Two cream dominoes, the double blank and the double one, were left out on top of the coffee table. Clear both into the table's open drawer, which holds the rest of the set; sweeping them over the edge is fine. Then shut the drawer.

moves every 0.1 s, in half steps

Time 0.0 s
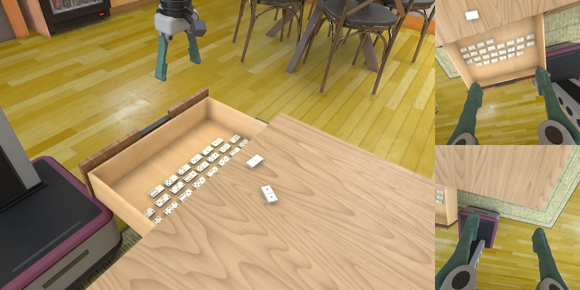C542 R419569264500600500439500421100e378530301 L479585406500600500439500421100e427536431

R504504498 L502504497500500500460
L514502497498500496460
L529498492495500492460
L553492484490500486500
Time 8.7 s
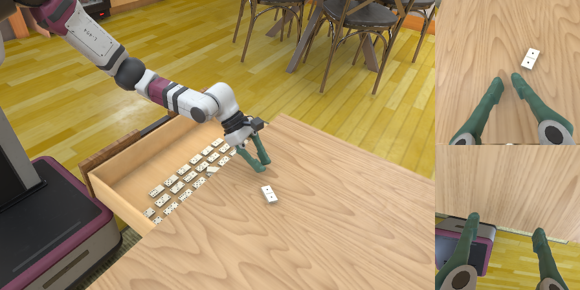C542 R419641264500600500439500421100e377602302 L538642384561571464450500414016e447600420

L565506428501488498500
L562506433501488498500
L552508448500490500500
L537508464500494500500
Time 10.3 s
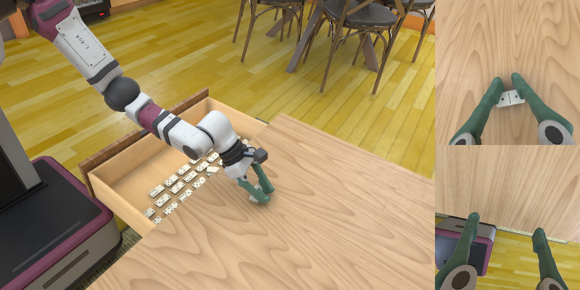C542 R419641263500600500439500421100e377602302 L535646365565571471458501409016e446602401

L424506525
L414506538
L412506541
L415506540
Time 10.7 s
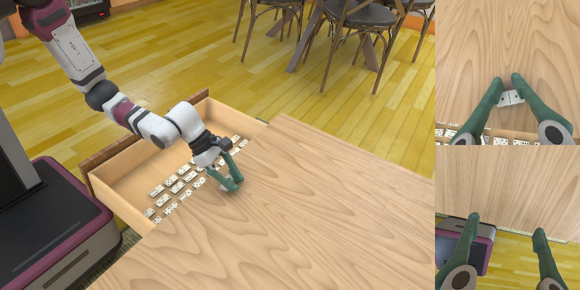C542 R419641264500600500439500421100e377602302 L516646374565570471459500409016e429611412

L427506532
L443506525
L450506523
L451506525
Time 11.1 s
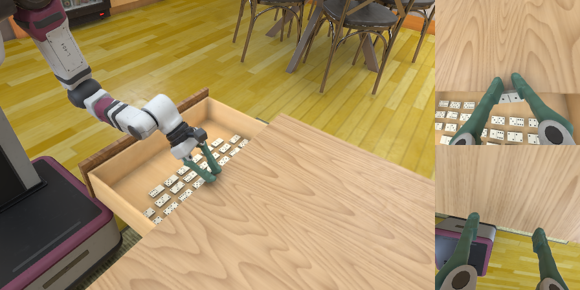C542 R419641263500600500439500421100e377602302 L502646380565570471458500409016e414613418

L447506528502502504500
L442506532505502508500
L433508542509504513500
L426510552510506518500
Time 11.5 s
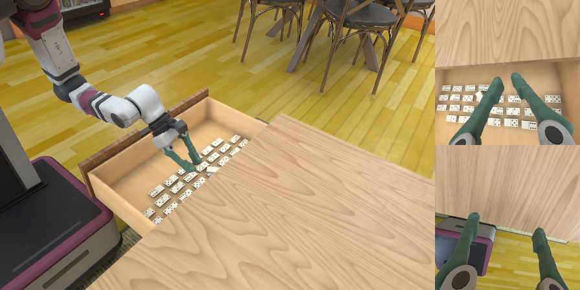C542 R419641263500600500439500421100e377602302 L488646388559576473456502410016e402613424

L420510558510508521500
L414510561512508522500
L412508563514508523500
L411508564514508523500
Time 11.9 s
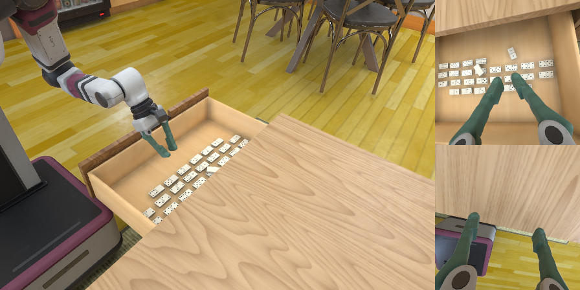C542 R419641264500600500439500421100e377602302 L468647402545587477451502413016e391608436

L411510564514508523500
L411510564514508523500
L411508564514508523500
L411508564513508525500
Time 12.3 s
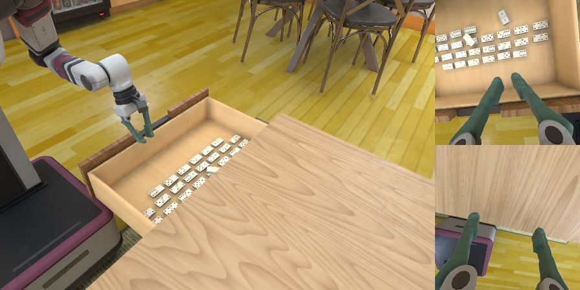C542 R419641264500600500439500421100e377602302 L448648417528595484446502416016e380599447

L412508563513508525500
L414508561514508523500
L427510551511506519500
L444514540509504515500
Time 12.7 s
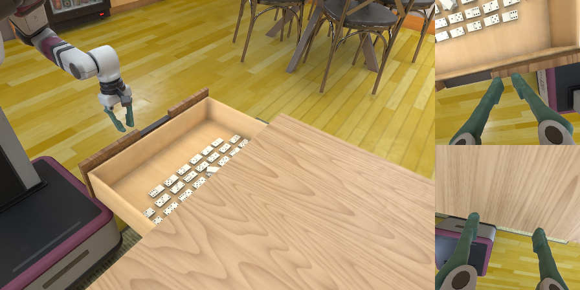C542 R419641264500600500439500421100e377602302 L431649430513599492441501419016e371587456

L465530525507502512500
L482548513503502507500
L496550502
L501544498502500501500
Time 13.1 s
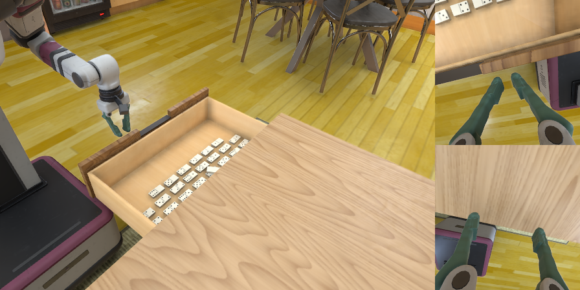C542 R419641264500600500439500421100e377602302 L427658432508599494440500420016e368588453

L504526498
hold
L501502498
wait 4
L498502499
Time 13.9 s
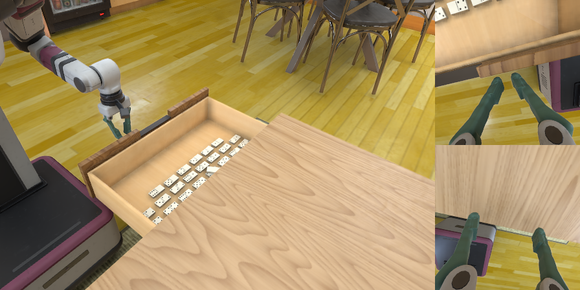C542 R419641264500600500439500421100e377602302 L427660432508599494440500420016e368590451

hold
hold
L501502498
hold
L508502495
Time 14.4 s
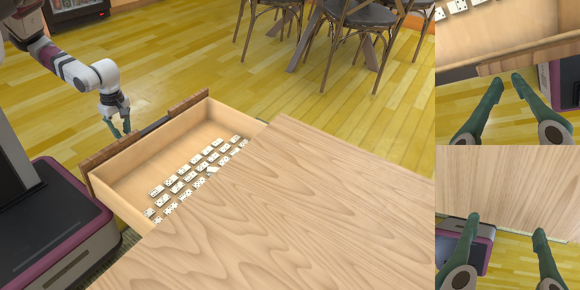C542 R419641264500600500439500421100e377602302 L427660432508599494440500420016e368589451

L519502489
L532502480497502501500
L542504472
L561504456
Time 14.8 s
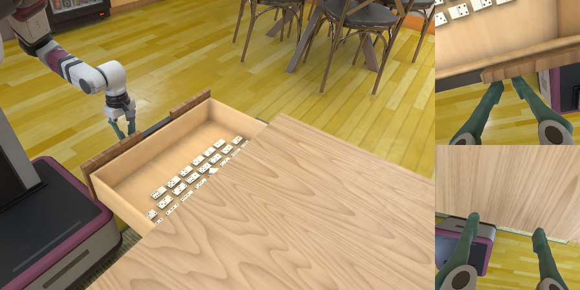C542 R419640264500600500439500421100e377602302 L433660428507600494440499420016e373593451

L579504444499500497500
L590502434
L591502432
L588502433
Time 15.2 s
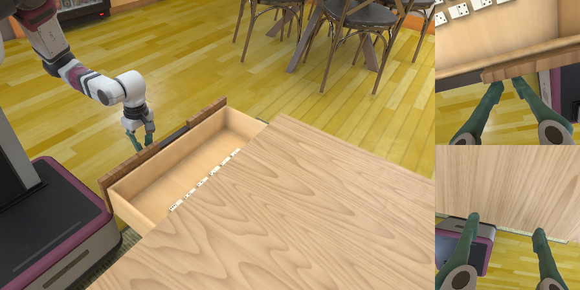C542 R419641263500600500439500421100e377602302 L450660416507600494440500420016e389604443

L587502435
L587502435
L587502435
L587502435
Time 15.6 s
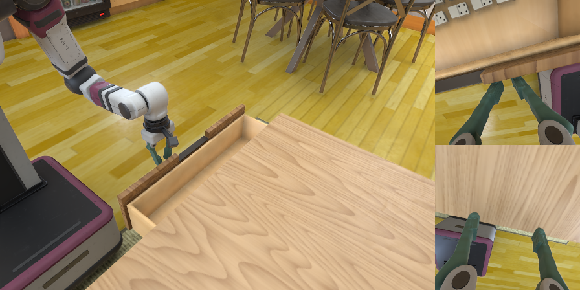C542 R419641264500600500439500421100e377602302 L467660403507600494440500420016e407611432

L585500433
L584500435
L581500436
L574500443
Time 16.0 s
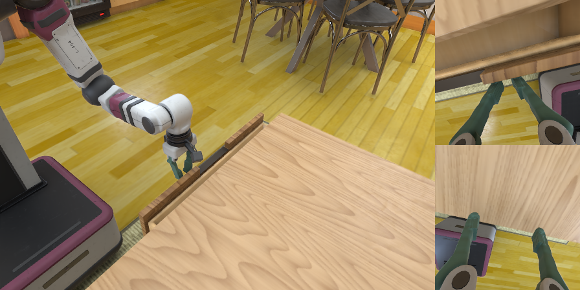C542 R419641264500600500439500421100e377602302 L483660391507600495440500420016e424611419

L563500450
L552500460
L540500466
L531500474
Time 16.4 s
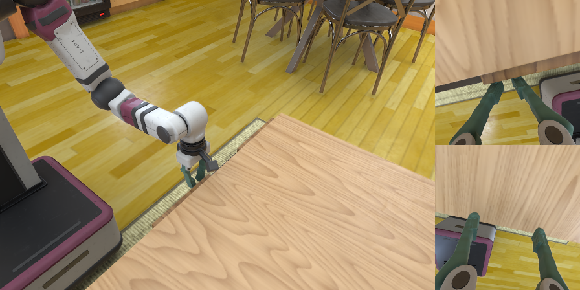C542 R419641264500600500439500421100e377602302 L491660385507600495440500420016e433609412

L525500480
L521500482
L520500484
L520500484
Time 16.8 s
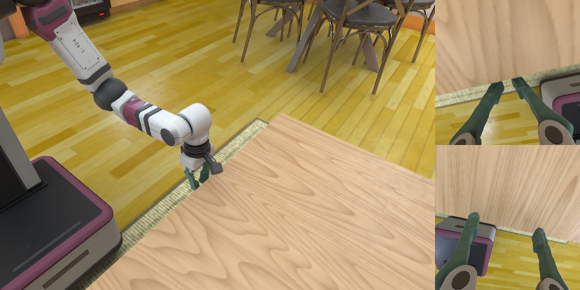C542 R419641264500600500439500421100e377602302 L494660383507600494440500420016e435608410

L520500484
L517500485
L516500486
L516500486
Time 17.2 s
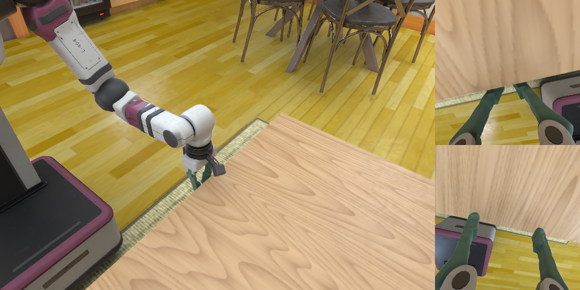C542 R419641264500600500439500421100e377602302 L495660382507600494440500420016e437608408

hold
hold
L493500503498500496540
L473498520498500496540
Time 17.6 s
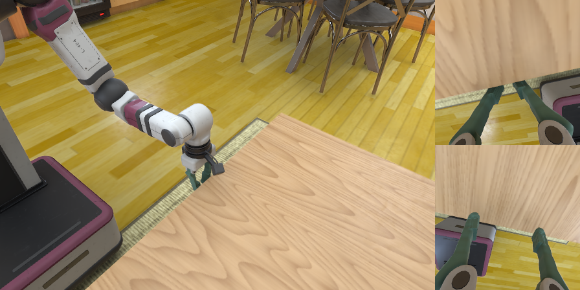C542 R419641263500600500439500421100e377602302 L494660382509599494440500420016e436608409

L444490543500500500540
L431478553500500500540
L438478548500500500540
L457484534501500503540
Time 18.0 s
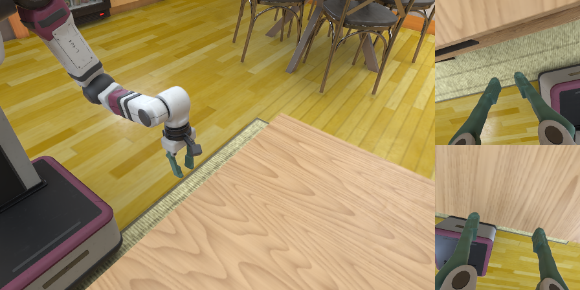C542 R419641264500600500439500421100e377602302 L480655393509599493440500420032e424611421

L479494518501500503540
L494502506501500503540
L501504498500500500540
L502504497500500500540
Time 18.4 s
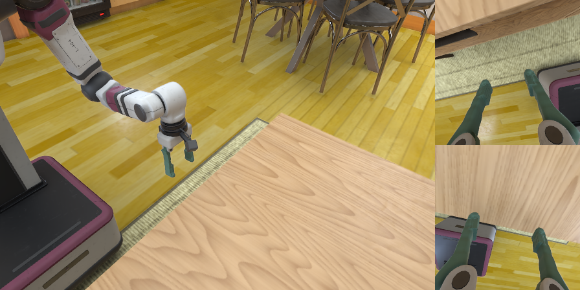C542 R419641264500600500439500421100e377602302 L479654394509599493440500420063e422611424

L502504497500500500537
hold
hold
hold
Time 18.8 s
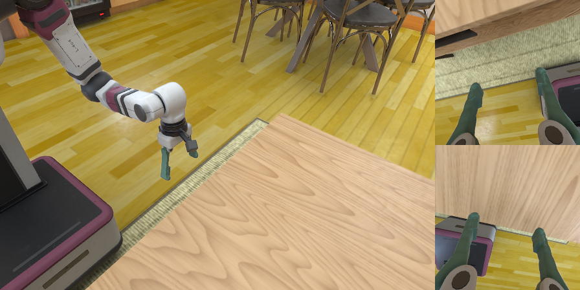C542 R419641264500600500439500421100e377602302 L479654394509599493440500420100e422611423

hold
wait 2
L503506499
hold
hold
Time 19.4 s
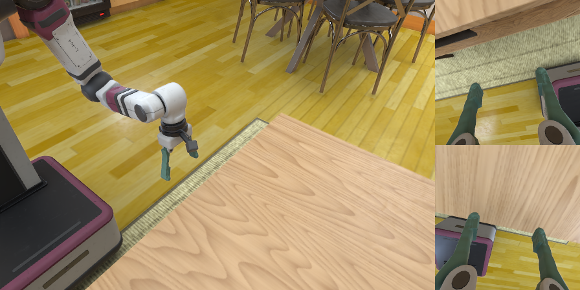C542 R419641264500600500439500421100e377602302 L479654394509599493440500420100e422611423

L501504498
hold
hold
hold
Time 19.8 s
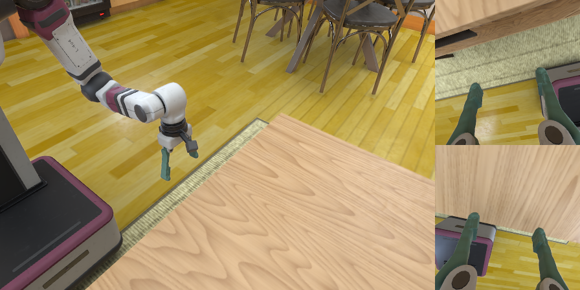C542 R419641263500600500439500421100e377602302 L479654394509599493440500420100e422611423

hold
hold
hold
hold
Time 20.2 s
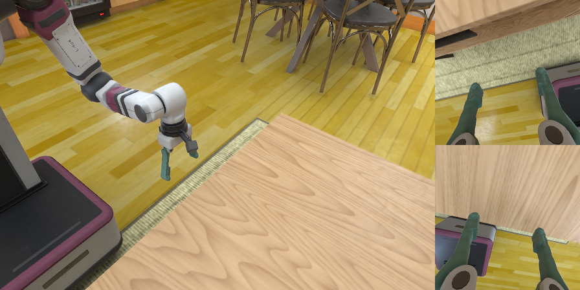C542 R419641263500600500439500421100e377602302 L479654394509599493440500420100e422611423

done
